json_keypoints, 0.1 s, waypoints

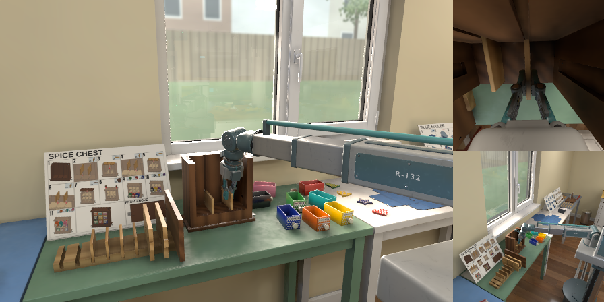R 764 300 904, 29 1 -96, 3 -100 0, 7. Base. Camera -250 652 1318, 92 -31 -23, -32 -95 0
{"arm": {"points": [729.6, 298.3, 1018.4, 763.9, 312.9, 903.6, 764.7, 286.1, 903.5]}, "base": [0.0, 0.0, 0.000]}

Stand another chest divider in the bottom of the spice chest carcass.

{"arm": {"points": [736.3, 299.9, 1016.3, 770.8, 311.2, 901.5, 771.4, 291.2, 901.5]}, "base": [0.0, 0.5, 0.000]}
